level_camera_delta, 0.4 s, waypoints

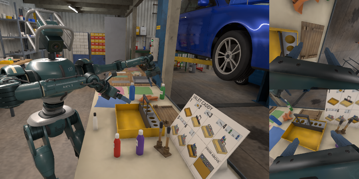R -55 318 815, 64 58 50, 61 0 -79, 110. L 185 348 1237, 37 92 9, 92 -38 9, 75. Base. Camera 588, 1 31 95, 100 -4 0

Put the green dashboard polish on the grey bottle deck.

R500500500 L509504546490461487500 B500500500
